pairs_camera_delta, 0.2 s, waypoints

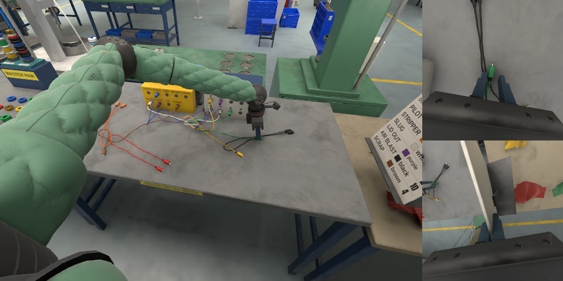R 685 -99 506, -19 66 72, 96 28 0, 4. L 219 -31 922, 21 71 67, -11 70 -70, 25. Base. Head 19 45. Camera 672, -1 -71 -71

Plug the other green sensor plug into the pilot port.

R: position x=+0 y=-2 z=-1 rotation rx=-0.1 ry=+0.0 rz=-0.1 grip=-4 | L: position x=+6 y=+10 z=+13 rotation rx=+0.4 ry=-2.9 rz=-2.8 grip=-4 | base forward=+0 left=+0 turn_left=+0.0
